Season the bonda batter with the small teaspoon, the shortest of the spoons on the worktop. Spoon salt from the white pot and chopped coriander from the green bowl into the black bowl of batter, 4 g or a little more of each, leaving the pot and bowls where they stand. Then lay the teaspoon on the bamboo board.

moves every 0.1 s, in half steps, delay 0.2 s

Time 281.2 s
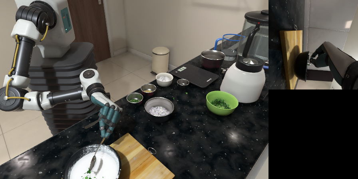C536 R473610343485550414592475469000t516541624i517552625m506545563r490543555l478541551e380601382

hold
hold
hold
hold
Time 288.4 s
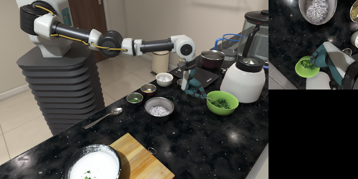C536 R570618395577554466451584523000t515541624i517552625m506545563r490543555l478541551e472569432

R515504487502498483500
R512500487499498480500
R508498486498496476500
R502498486495494470500
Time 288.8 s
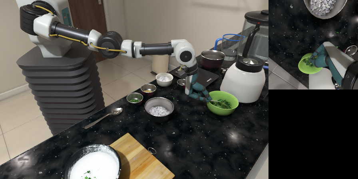C536 R574619392583546468460588524000t515541624i517552625m506545563r490543555l478541551e471571430

R494502489493494466500
R487506493492492465500
R486506495490494464500
R484506496493496463500
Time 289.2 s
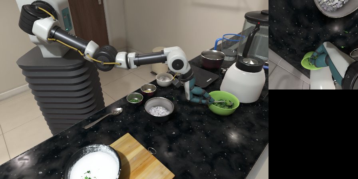C536 R574619390592526470479596519000t515541624i517552625m506545563r490543555l478541551e462588428

R482504499497496462500
R479502499503496462500
R477496501504500463500
R478484512502510469500
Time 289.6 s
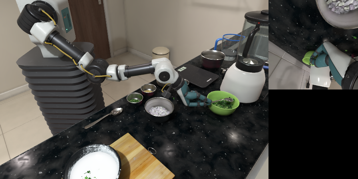C536 R570620389596498472507598517000t515541624i517552625m506545563r490543555l478541551e450602427

R480474525498520473500
R482464535495526479500
R486462536495528485500
R491470524495518490500
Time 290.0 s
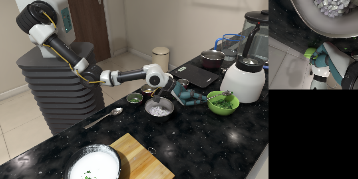C536 R567615392591483462524596514000t515541624i517552625m506545563r490543555l478541551e443609432

R495488512
R496496502499502499500
hold
hold
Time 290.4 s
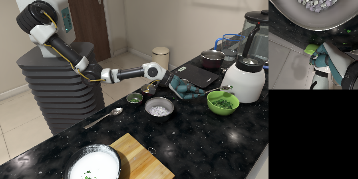C536 R565612394587479455529595510000t515541624i517552625m506545563r490543555l478541551e443609437

hold
hold
R499496501
hold
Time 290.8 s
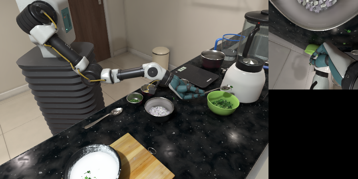C536 R565612395587479455529595510000t515541624i517552625m506545563r490543555l478541551e443609437

hold
hold
hold
hold
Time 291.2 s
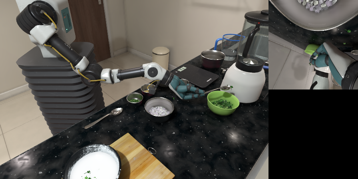C536 R565612394587479455529595510000t515541624i517552625m506545563r490543555l478541551e443609437

R496488499498500523500
R493480496496498545500
R493470496495496558500
R491474497495496558500
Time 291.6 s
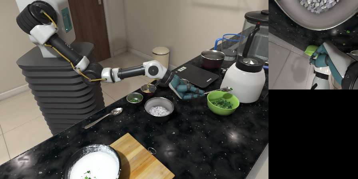C536 R565611394589491455515598509000t515541624i517552625m506545563r490543555l478541551e446607437

R493474496497498560500
R493476496495498561500
R496474496494498560500
R494476497495498555500
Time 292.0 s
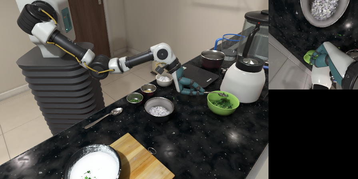C536 R564608393587526457474596505000t515541624i517552625m506545563r490543555l478541551e459594436

R496482499497498535500
hold
R496496502500500503500
hold
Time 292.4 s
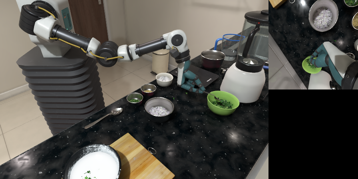C536 R563606392578547458450586502000t515541624i517552625m506545563r490543555l478541551e467581435

hold
hold
hold
hold
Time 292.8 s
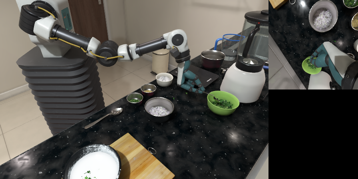C536 R563606392578547458449586503000t515541624i517552625m506545563r490543555l478541551e467581435

hold
hold
hold
hold
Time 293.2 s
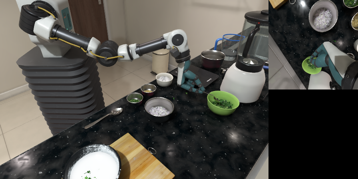C536 R563606392578547458450586503000t515541624i517552625m506545563r490543555l478541551e467581435

hold
hold
R499500501
R507514501501492499500
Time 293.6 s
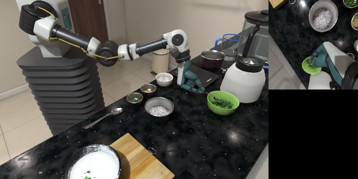C536 R563606392578547458450586503000t515541624i517552625m506545563r490543555l478541551e467581435

R517528499503486500500
R514530499501488501500
R507524501499492501500
R502522504
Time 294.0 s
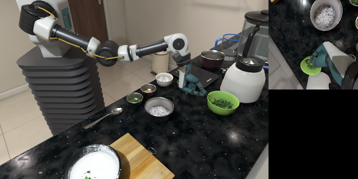C536 R566611392580547463449586500000t515541624i517552625m506545563r490543555l478541551e467580434

R502522504499498501500
R504520504500500497500
R510518504501500490500
R512518505502500486500
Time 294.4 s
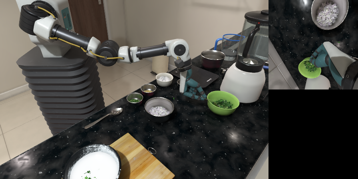C536 R567616392581547464449586499000t515541624i517552625m506545563r490543555l478541551e467580434

R512516505504500484500
R512514505504498481500
R512512505505498480500
R500514503506500473500
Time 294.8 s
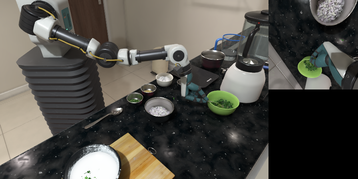C536 R570620393585539466459591501000t516541624i517552625m506545563r490543555l478541551e466583434

R487514499509502467500
R480516498513502466500
R482512499519504468500
R485510502523504472500
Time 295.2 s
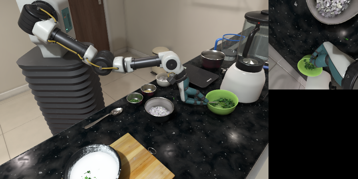C536 R569623393591523467478597507000t516541624i517552625m506545563r490543555l478541551e458595433

R487508502526506475500
R493502502522504474500
R500494503515504473500
R501486501503502470500
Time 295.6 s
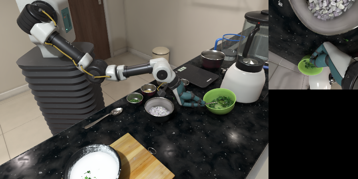C536 R567625393593511466497597524000t515541624i517552625m506545563r490543555l478541551e450603430

R501480501492500471500
R497474503482502472500
R495466506479506475500
R491454513485516478500
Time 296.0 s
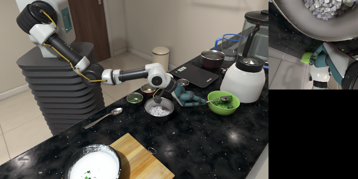C536 R568621392593492465516596521000t515541624i517552625m506545563r490543555l478541551e445607431

R489444520492524482500
R492458517497518489500
hold
hold
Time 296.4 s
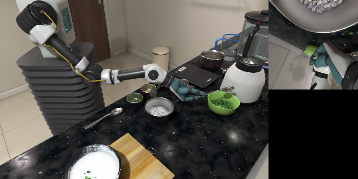C536 R566612395587478455530595511000t515541624i517552625m506545563r490543555l478541551e444609437

hold
hold
hold
hold
